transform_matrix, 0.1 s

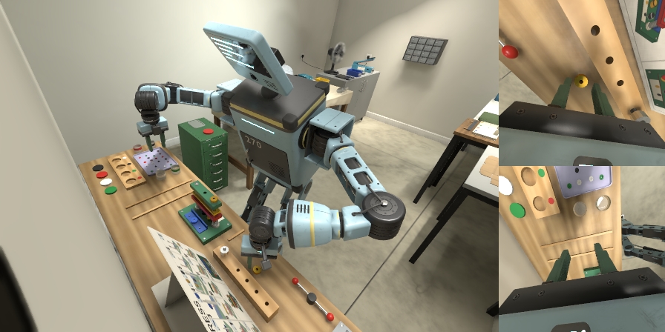R 414 -342 221, -1 -1 -100, -99 11 1, 46. L 435 279 41, 1 1 -100, 62 -78 0, 39. Base. Camera 804 539 761, -62 -54 -58, -68 73 5
right matrix: -0.105 -0.994 -0.011 0.414 -0.994 0.105 -0.008 -0.342 0.009 0.011 -1.000 0.221; gripper: 0.046
left matrix: 0.783 0.622 0.012 0.435 0.622 -0.783 0.008 0.279 0.015 0.001 -1.000 0.041; gripper: 0.039
base: 0.000 0.000 0.000

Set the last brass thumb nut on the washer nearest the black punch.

right matrix: -0.105 -0.994 -0.012 0.414 -0.994 0.105 -0.008 -0.342 0.009 0.011 -1.000 0.221
left matrix: 0.780 0.626 0.011 0.434 0.626 -0.780 0.006 0.279 0.012 0.002 -1.000 0.024
